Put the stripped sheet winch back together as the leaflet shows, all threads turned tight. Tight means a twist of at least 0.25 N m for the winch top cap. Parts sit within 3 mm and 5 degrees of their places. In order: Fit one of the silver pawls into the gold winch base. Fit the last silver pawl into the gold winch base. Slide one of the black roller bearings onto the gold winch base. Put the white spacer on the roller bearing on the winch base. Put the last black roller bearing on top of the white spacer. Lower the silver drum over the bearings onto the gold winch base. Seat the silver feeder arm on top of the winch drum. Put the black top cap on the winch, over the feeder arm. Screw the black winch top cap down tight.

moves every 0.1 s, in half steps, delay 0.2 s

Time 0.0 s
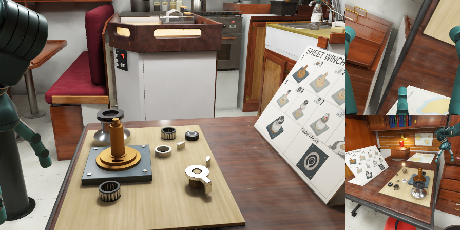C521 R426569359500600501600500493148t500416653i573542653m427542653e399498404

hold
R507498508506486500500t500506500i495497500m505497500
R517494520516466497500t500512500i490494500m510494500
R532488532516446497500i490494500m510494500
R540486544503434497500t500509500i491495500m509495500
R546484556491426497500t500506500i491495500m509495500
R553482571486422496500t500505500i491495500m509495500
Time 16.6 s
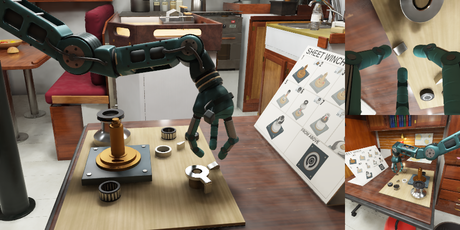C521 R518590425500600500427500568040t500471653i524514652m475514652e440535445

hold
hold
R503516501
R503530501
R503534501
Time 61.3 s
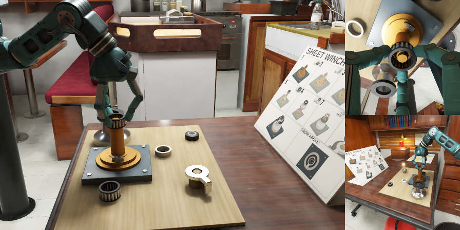C521 R461569428500600500401500489040t500471652i525514652m476514652e386535447

R502562499
R501558497
R501548497
R502534499
R502522499
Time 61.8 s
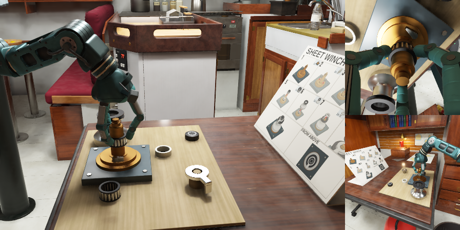C521 R461581428500600500401500489040t500471652i525514652m476514652e382536448

Rt500513495i484489492m515491493
hold
Ri484489492
Ri484489492
Rt500510497i488492495m512493496
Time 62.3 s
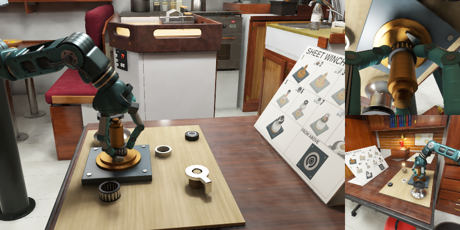C521 R461587428500600500401500489040t500471652i524514652m476514652e381536448

Rt500503499i496497499m504498499
Rt500499500i501500500m499500500
R502498499t500499500
R500492500t500498500i501501500m499501500
R500470500t500498500i502501500m499501500
R500442500t500494500i505503500m495503500
R500414500t500492500i508504500m492504500
R501400502
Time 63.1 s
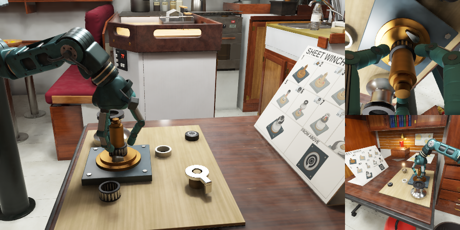C521 R461582428501600500401501489046t500468653i527516653m473515653e381536448

R519406513
R541430522
R559484533
R568540540
R568574540
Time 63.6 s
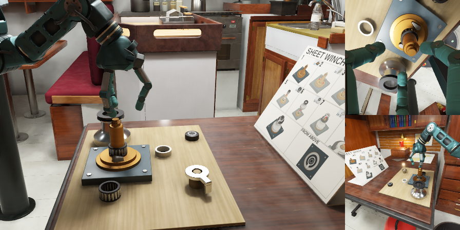C521 R466561431501600499401501489062t500461653i534520653m466520653e390534446

R563584536
R557590532
R554590530
R544576523
R529556518
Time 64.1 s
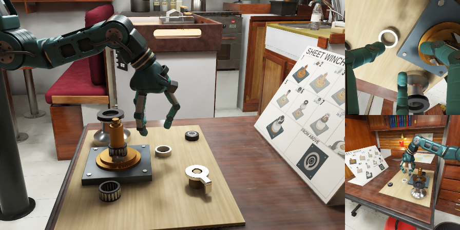C521 R483581441499600500401499489062t500461653i534520653m466520653e400531448

R514530510
R506510504
hold
hold
R499514498t500503500i497498500m503498500
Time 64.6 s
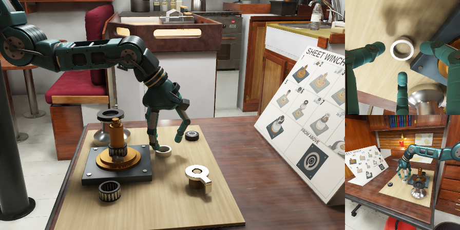C521 R488590444500600500401500489062t500461653i534520653m466520653e405529449

R502528499t500505500i495497500m505497500
R502532499t500505500
R500530500t500505500i495497500m505497500
R498522501500502500500t500505500i495497500m505497500
R500514500t500505500i495497500m505497500
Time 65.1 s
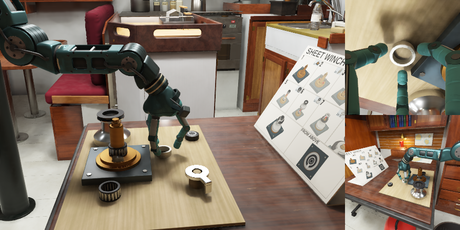C521 R489595444500600500401500489053t500465652i530517653m470517653e406529449

Rt500505500i495497500m505497500
R500502500t500505500i495497500m505497500
Rt500502499i496498498m504498498
Rt500507497i490494495m510494495
Rt500512495i484491492m516491492
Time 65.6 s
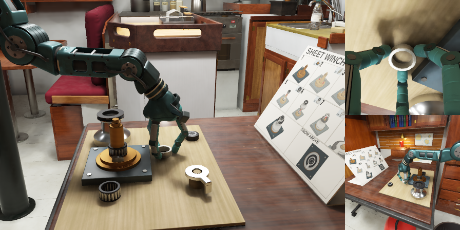C521 R489598444500600500401500490042t500471653i525514653m475515653e406528449

Rt500514495i483490493m517490493
R500496500t500513495i484491493
R500472500500498500500
R497444499
R492418494500496500500
